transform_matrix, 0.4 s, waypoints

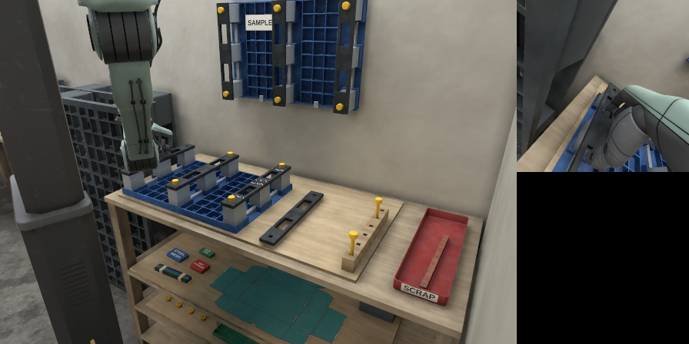R 318 619 912, 0 0 -100, 92 38 0, 51, tips 20 8 149, 20 103 150, 8 54 76, -14 51 67. Base. Camera -136 -790 1447, 51 76 -40, 83 -56 -3
matrix: -0.384 0.923 0.004 0.318 0.923 0.384 0.000 0.619 -0.001 0.003 -1.000 0.912; gripper: 0.051; thumb: 0.020 0.008 0.149; index: 0.020 0.103 0.150; middle: 0.008 0.054 0.076; ring: -0.014 0.051 0.067
base: 0.000 0.000 0.000

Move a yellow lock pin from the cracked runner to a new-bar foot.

matrix: -0.384 0.923 0.004 0.323 0.923 0.384 0.000 0.613 -0.001 0.004 -1.000 0.952; gripper: 0.058; thumb: 0.020 0.003 0.149; index: 0.020 0.109 0.150; middle: 0.008 0.053 0.089; ring: -0.013 0.049 0.079
